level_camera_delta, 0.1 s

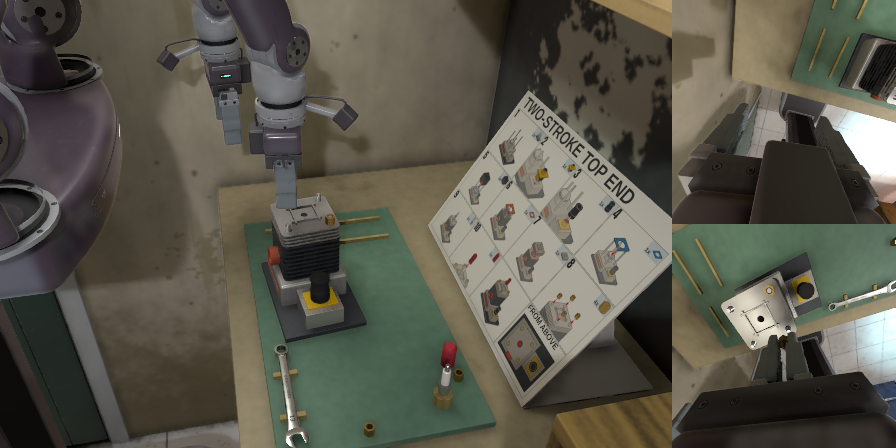R -72 466 724, 0 100 -1, 6 -1 -100, 12. L -190 457 945, 0 100 0, 30 0 -95, 94. Base. Camera 677, 0 58 81, 100 0 0

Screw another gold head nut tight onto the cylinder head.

R486498542501455501495 L500500500 B500500500
